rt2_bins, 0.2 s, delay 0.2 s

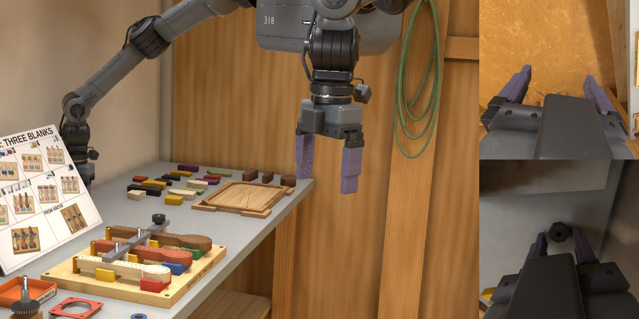R 304 -656 882, 1 0 -100, 68 -74 0, 47. L 317 378 1194, 0 0 -100, 0 -100 0, 94. Base. Camera 1069 1159 1456, -58 -78 -22, -81 59 4

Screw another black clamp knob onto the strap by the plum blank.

0 128 128 128 128 128 128 235 128 128 128 128 128 128 0 128 128 128
